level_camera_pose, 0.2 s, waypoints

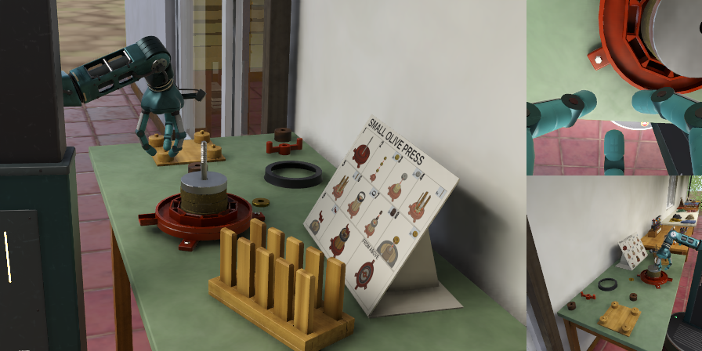R -216 557 1666, 1 100 -1, -15 0 -99, 36, tips 0 -26 152, 23 13 152, -23 13 152. Base. Camera 723, 1 35 94, 100 -3 0
R446639666501600499485500401036t500500500i500500500m500500500 B500500500

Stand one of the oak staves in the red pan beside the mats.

R446639666501600500485500401036m499500500 B443500499
